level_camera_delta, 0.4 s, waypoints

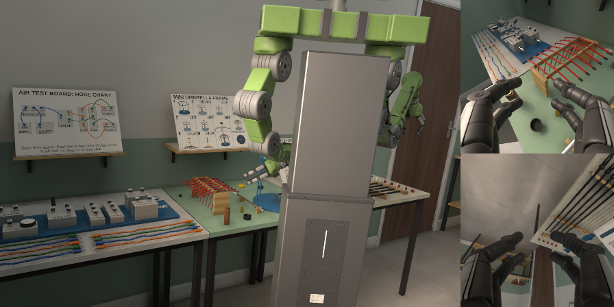R 862 201 1662, 31 88 35, -84 9 53, 39, tips 18 -28 147, 18 27 146, -18 27 146, -18 -27 146. L 115 456 1550, -86 52 1, 12 19 97, 46, tips 18 31 147, 18 -31 147, -18 -31 147, -18 31 147. Base. Camera 639, 2 22 98, 100 -7 0

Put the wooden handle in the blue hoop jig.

R500500500t500500500i500501501m500501501r500499501 L447593392524504517501t500500500i500500500m500500500r500500500 B500500500
